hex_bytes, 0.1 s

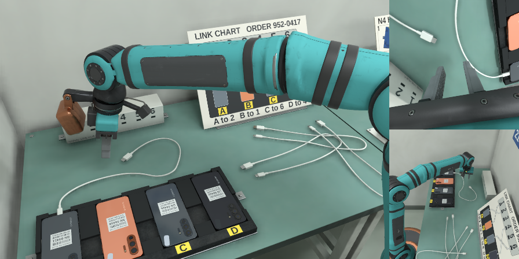R -223 529 598, -20 98 -4, 17 -1 -99, 34. Camera 1433, 0 62 79, 100 0 0

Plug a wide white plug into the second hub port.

89E79E7E579B7C0676B1E
